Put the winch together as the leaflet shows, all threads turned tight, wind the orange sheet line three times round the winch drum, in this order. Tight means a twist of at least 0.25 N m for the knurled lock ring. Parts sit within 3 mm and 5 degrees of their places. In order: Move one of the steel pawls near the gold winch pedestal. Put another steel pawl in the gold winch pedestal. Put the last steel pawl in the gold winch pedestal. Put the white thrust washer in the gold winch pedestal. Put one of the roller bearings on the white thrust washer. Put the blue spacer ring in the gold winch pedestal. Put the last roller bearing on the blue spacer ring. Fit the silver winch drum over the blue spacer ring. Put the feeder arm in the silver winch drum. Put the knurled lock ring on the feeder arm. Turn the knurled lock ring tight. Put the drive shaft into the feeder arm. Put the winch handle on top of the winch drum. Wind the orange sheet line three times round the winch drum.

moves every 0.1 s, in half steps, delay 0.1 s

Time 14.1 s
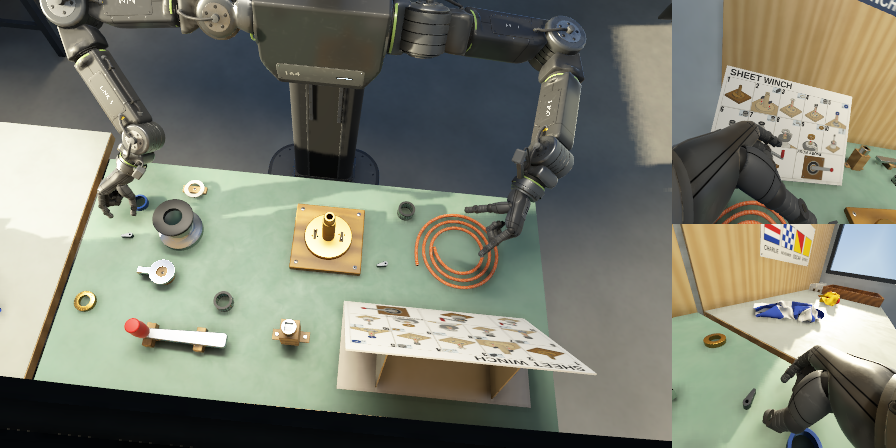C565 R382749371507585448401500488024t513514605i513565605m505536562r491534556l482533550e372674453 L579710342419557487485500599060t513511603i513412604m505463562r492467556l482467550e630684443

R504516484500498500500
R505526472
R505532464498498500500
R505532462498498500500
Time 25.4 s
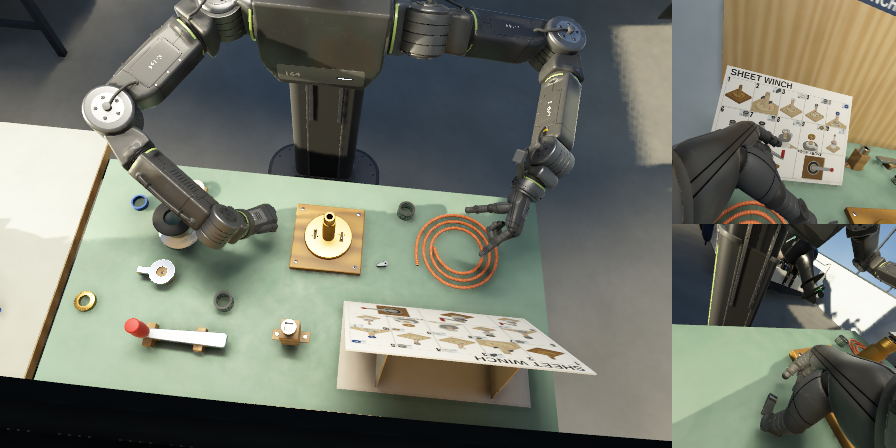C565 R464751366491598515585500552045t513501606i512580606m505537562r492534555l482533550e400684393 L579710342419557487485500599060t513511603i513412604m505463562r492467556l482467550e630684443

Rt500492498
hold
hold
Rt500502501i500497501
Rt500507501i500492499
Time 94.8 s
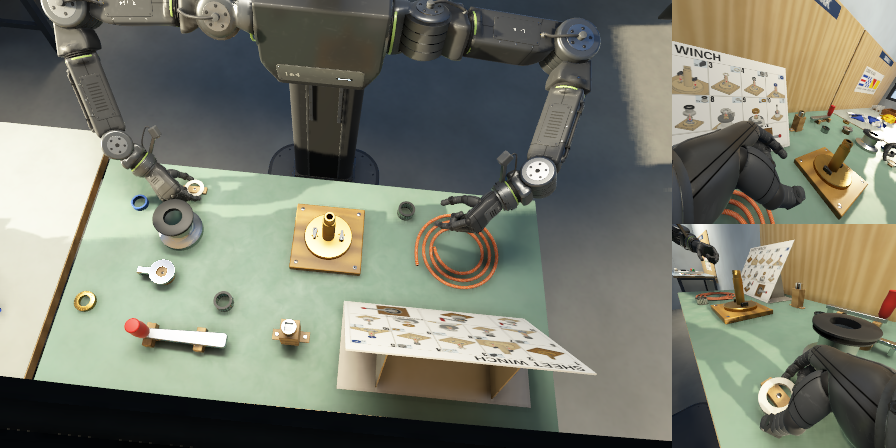C565 R420757392555580524541500409031t513509605i513567605m506537560r492533554l482533549e372674455 L565718356423557529536500593025t513487605i513435606m506463562r492466555l482467550e630676433

Rt500508500m500500497r500500498l500500498
Rt500507500i500494500r500500498
Rm500500498
Ri501493500r500501498l500501499
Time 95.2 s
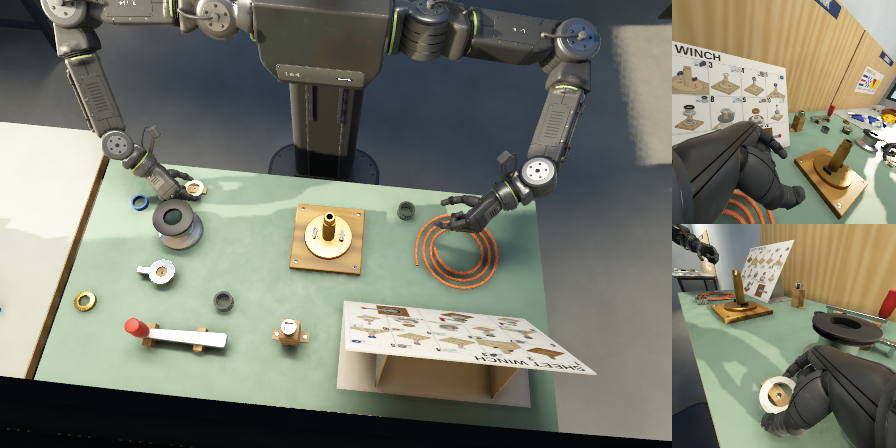C565 R420757392555580524541500409029t513510604i512567605m506537557r492533551l482533546e372674455 L565718356423557529536500593025t513487605i513435606m506463562r492466555l482467550e630676433

hold
R500494502
R500482502
R504460500
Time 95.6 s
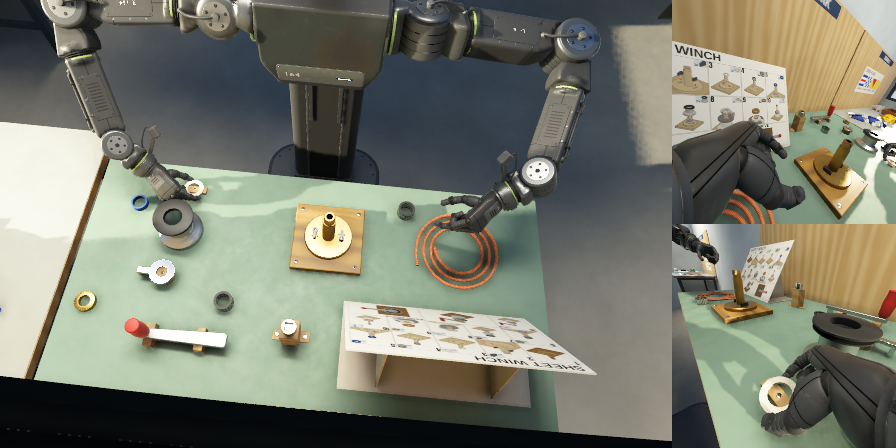C565 R420757392555580524541500409029t513510605i513567605m506537556r492534550l482534546e372674455 L565718356423557529536500593025t513487605i513435606m506463562r492466555l482467550e630676433

R510432498
R520406494
R528386491
R536374489
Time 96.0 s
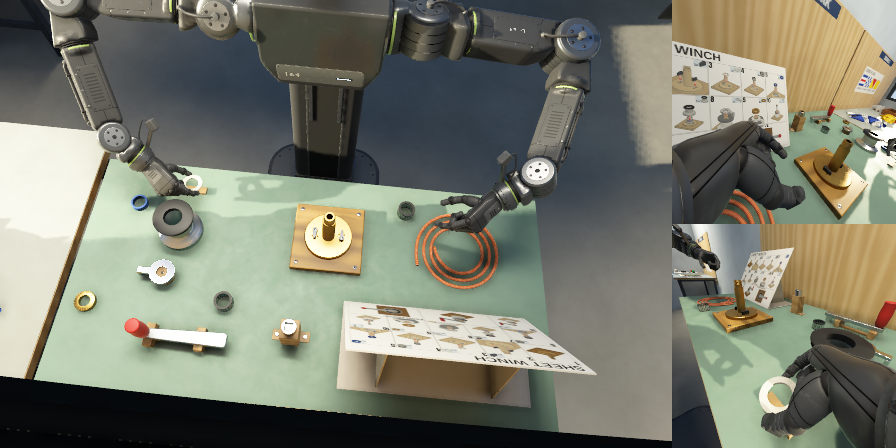C565 R422745391555580524541500409029t513510605i513567606m506537556r492534550l482534546e373666459 L565718356423557529536500593025t513487605i513435606m506463562r492466555l482467550e630676433

R542368487
R544364485
R544364485
R542364487
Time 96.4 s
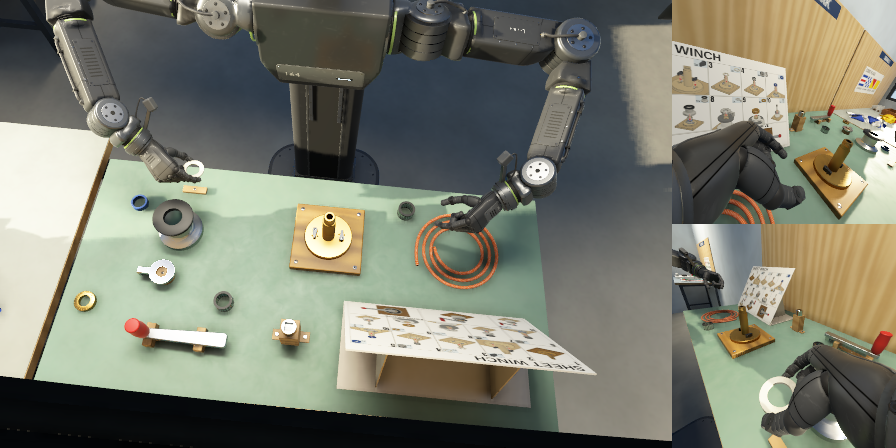C565 R428724388554580524541500409029t513510605i513567606m506537556r492534550l482534546e375658463 L565718356423557529536500593025t513487605i513435606m506463562r492466555l482467550e630676433

R542364487
R546366485
R550366483
R558376481
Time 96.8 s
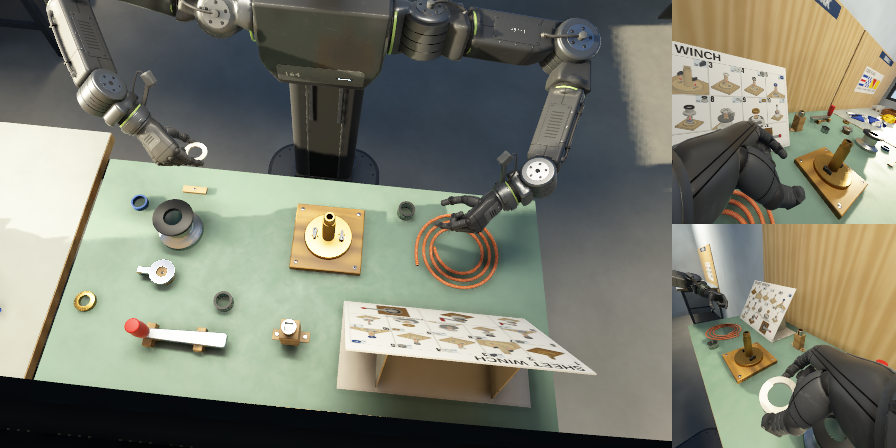C565 R436702386554581524541500409029t513510605i513567606m506537556r492534550l482534546e375655464 L565718356423557529536500593025t513487605i513435606m506463562r492466555l482467550e630676433

R566390479500498498500e481582426
R574408475e480660374
R587424464500502496500e503694318
R603440454e530652295
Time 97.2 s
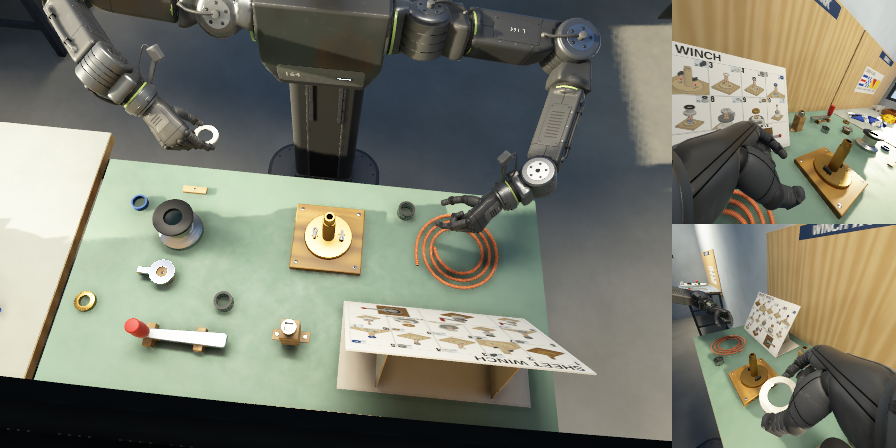C565 R447684382553581526543500410029t513510605i513567606m506537556r492534550l482534546e372675447 L566718356423557529536500593025t513487605i513435606m506463562r492466555l482467550e630676433

R623462448e548576305
R635484449e553510337
R635510453e555492365
R627532456498500500500
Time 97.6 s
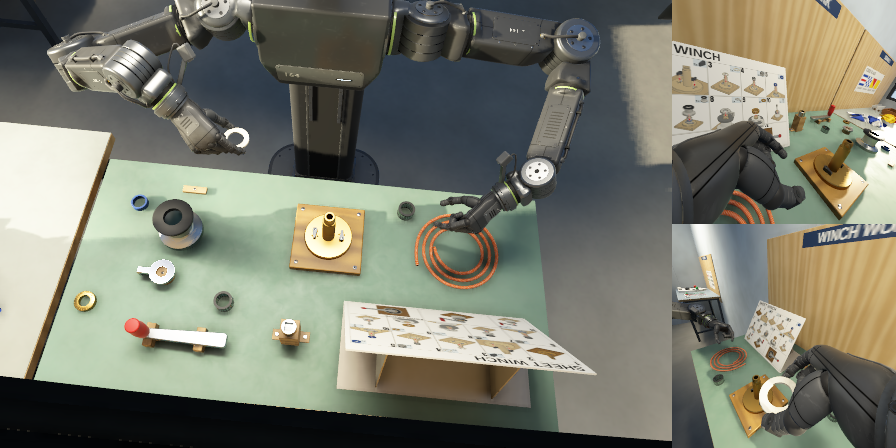C565 R466679373555580525541500409029t513510605i513567606m506537556r492534550l482534546e380684418 L565718356423557529536500593025t513487605i513435606m506463562r492466555l482467550e630676433

R617556458
R607576460
R595594464
R585608468t502506499i500494499r500501500l500500499
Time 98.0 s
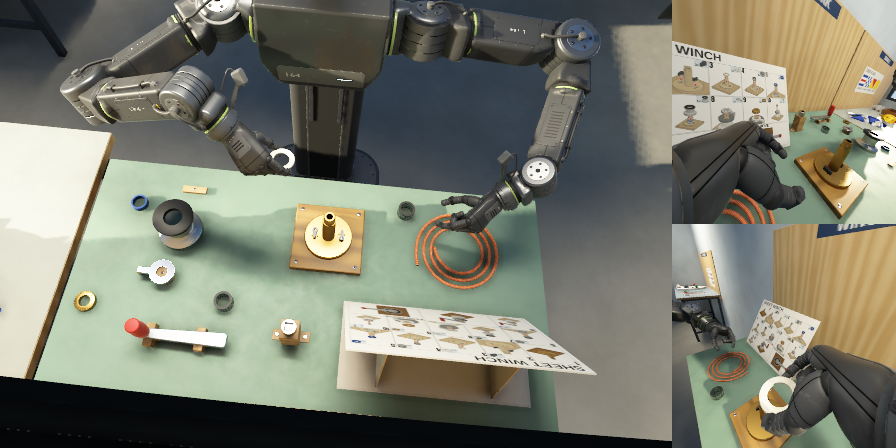C565 R485688366554580525542500409029t513510605i513567606m506537556r492534550l482534546e391689402 L566718356423557529536500593025t513487605i513435606m506463562r492466555l482467550e630676433

R575616473
R570620475
R562620477
R554614481t499507500
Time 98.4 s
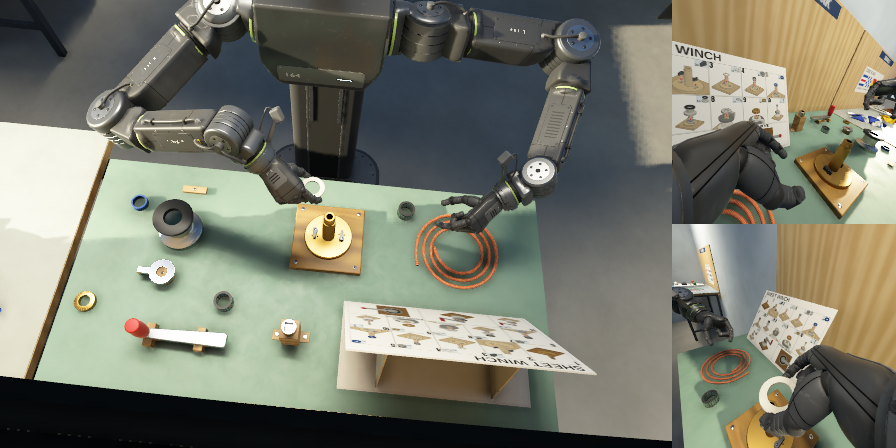C565 R499706360555580525542500409029t514510604i513566605m506537556r492535550l482534545e400700398 L566718356423557529536500593025t513487605i513435606m506463562r492466555l482467550e630676433

R536594487
R518570496
R504546500
R500526502
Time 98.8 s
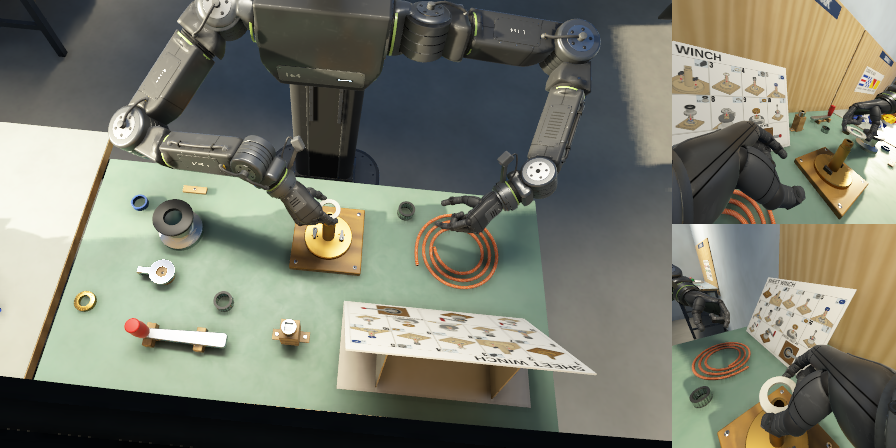C565 R505720358555580525541500409029t513510604i513567605m506537556r492535550l482534545e404707398 L566718356423557529536500593025t513487605i513435606m506463562r492466555l482467550e630676433

hold
R498506502
R498502502
hold
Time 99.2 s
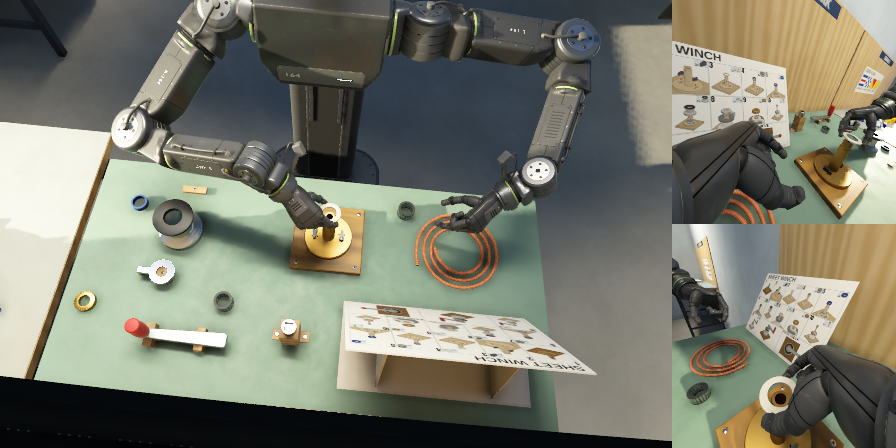C565 R505723358555580524541500409029t513510604i513567605m506537556r492535550l482534545e404708399 L566718356423557529536500593025t513487605i513435606m506463562r492466555l482467550e630676433

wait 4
R496498502
hold
hold
hold
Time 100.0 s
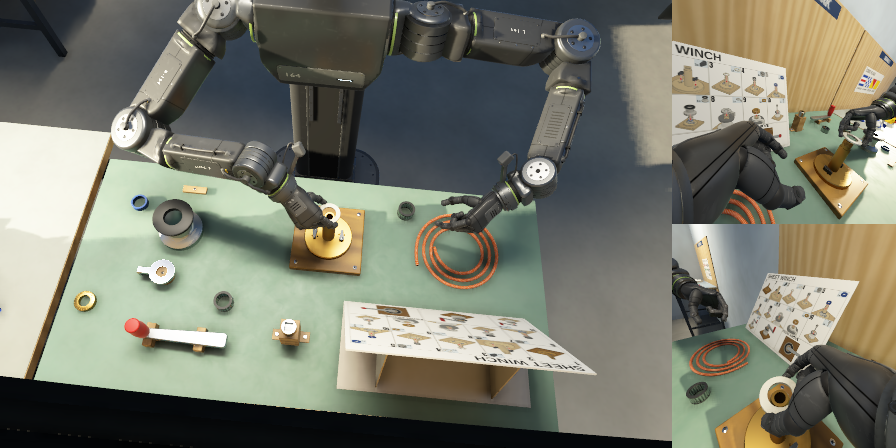C565 R504723358555580524541500409029t513510604i513567605m506537556r492535550l482534545e404708399 L566718356423557529536500593025t513487605i513435606m506463562r492466555l482467550e630676433

hold
R500502500504500504500
R502504498508500506500
R502510498
R502514500
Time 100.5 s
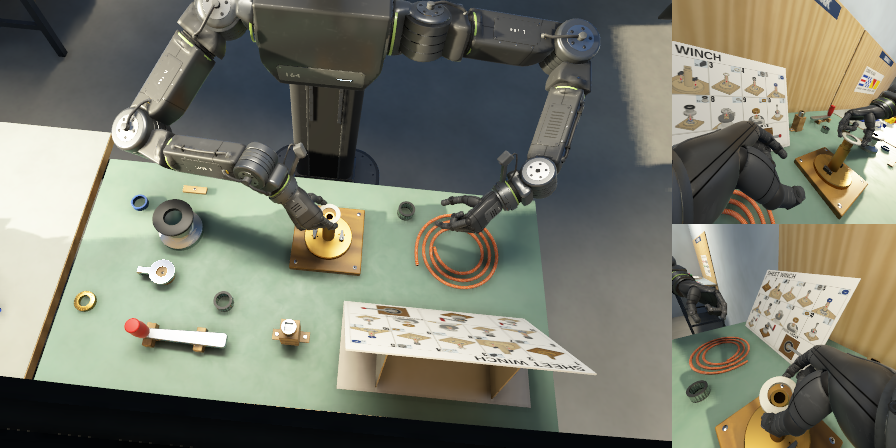C565 R505724358553580527541503409029t513510604i513567605m506537556r492535550l482534545e405707398 L566718356423557529536500593025t513487605i513435606m506463562r492466555l482467550e630676433

R498520502
R498524502e498502504
R498534502e498508508
R498544502
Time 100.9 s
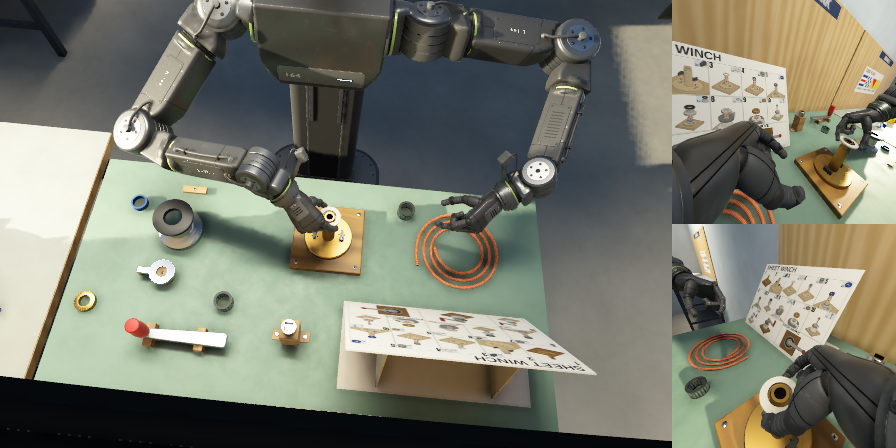C565 R505728357553580527541504409029t513510604i513567605m506537556r492535550l482534545e405708398 L566718356423557529536500593025t513487605i513435606m506463562r492466555l482467550e630676433

R498556502
R498562502
R498564502
R498566504
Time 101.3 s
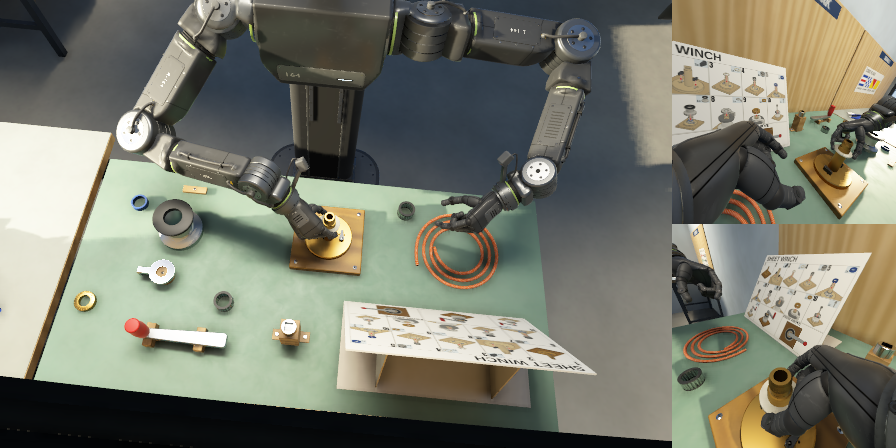C565 R505737357553580527541504409029t513510604i513567605m506537556r492535550l482534545e405712401 L566718356423557529536500593025t513487605i513435606m506463562r492466555l482467550e630676433

R498564504
R498562502
R498552502
R498538502
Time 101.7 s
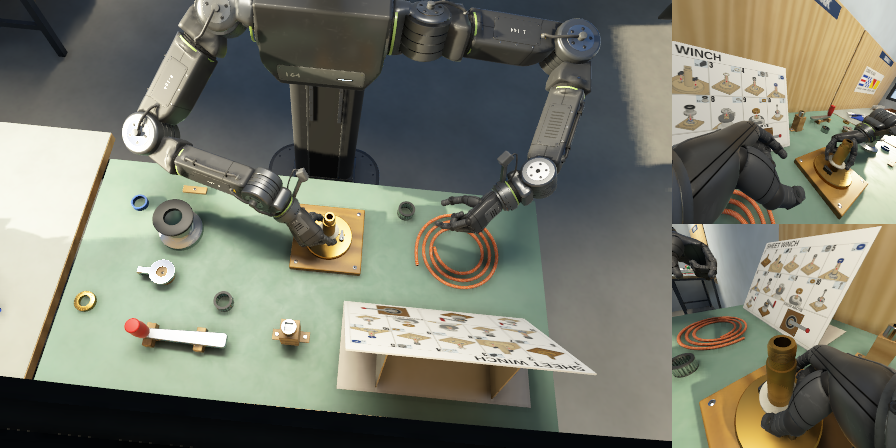C565 R505748358553580528541504409029t513510604i513567605m506537556r492535550l482534545e406716404 L566718356423557529536500593025t513487605i513435606m506463562r492466555l482467550e630676433

R498522502
hold
hold
R500506502502500502500
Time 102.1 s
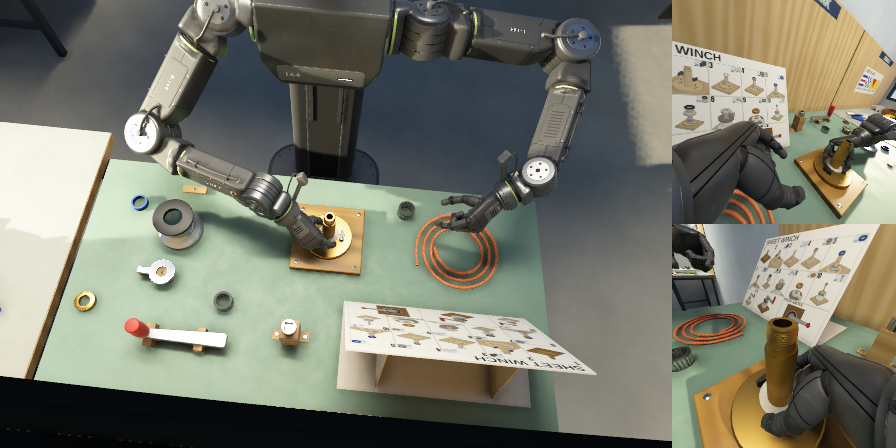C565 R505750357553580527541503409029t513510604i513566605m506537556r492535550l482534545e406717405 L566718356423557529536500593025t513487605i513435606m506463562r492466555l482467550e630676433

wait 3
Rt500503500i499498500
Rt500501500i500500501
Rt500499500i500501500
Rt500499500i500502500
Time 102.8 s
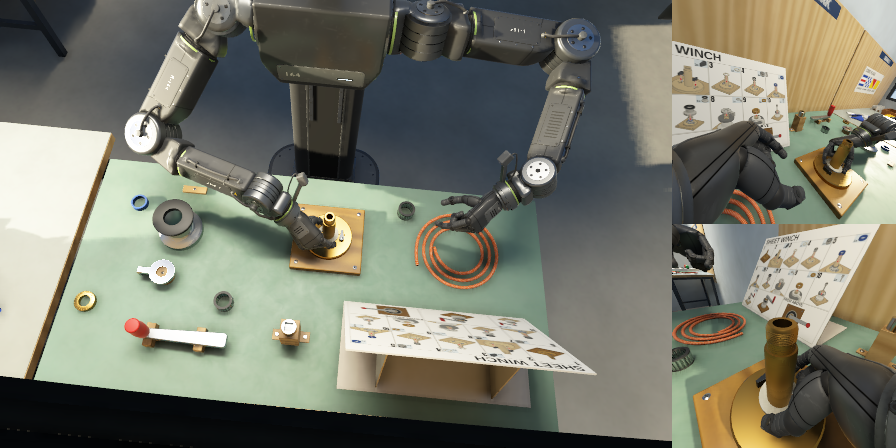C565 R505750357553580527541503409030t513508604i514566605m506537556r492535550l482534545e406717405 L566718356423557529536500593025t513487605i513435606m506463562r492466555l482467550e630676433

R500506504t500498500i500503500
Rt500498500i499504500
Rt500492500i499512501m500500502r500500502l500500501
Rt500494500i498514501m500500504l500499503
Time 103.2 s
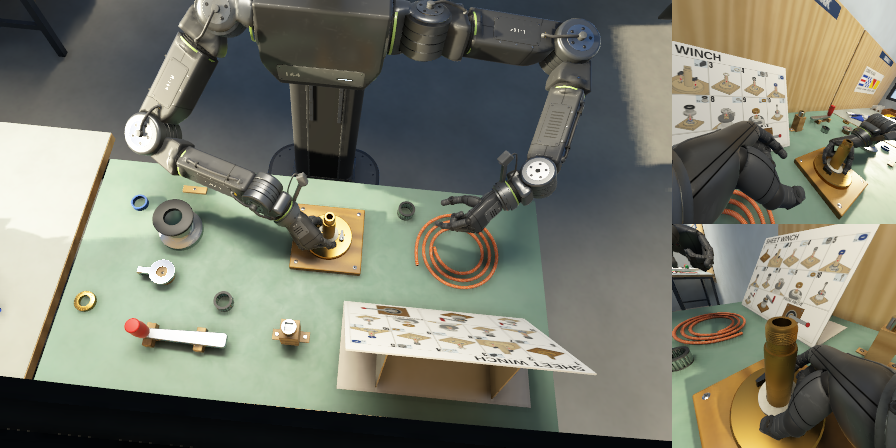C565 R505750357553581527541503409033t513506604i515566604m506537556r492535550l482534545e406717405 L566718356423557529536500593025t513487605i513435606m506463562r492466555l482467550e630676433

Rt500497500i497516500m500500505
Ri497514499r500500502l500500503
Ri496511498m500500502
hold
